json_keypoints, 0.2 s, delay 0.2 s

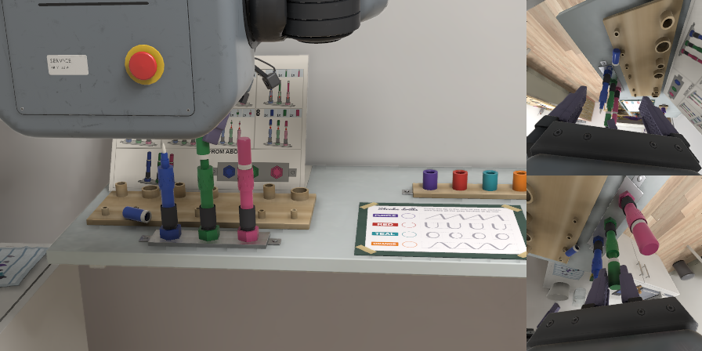R 367 -7 203, -33 32 -89, -69 -73 -1, 23. L 455 216 199, -27 -56 -79, 90 -43 0, 94. Base. Camera -1018 -364 621, 93 17 -33, 17 -98 -4
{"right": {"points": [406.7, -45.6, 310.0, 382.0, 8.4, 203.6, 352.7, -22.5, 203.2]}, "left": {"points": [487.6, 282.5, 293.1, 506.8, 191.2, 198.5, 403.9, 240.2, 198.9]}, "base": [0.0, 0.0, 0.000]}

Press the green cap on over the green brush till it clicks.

{"right": {"points": [406.5, -45.8, 299.6, 378.6, 4.7, 193.1, 356.0, -19.1, 192.8]}, "left": {"points": [487.7, 282.6, 293.1, 507.0, 191.2, 198.6, 404.1, 240.2, 199.0]}, "base": [-0.1, -0.2, 0.000]}
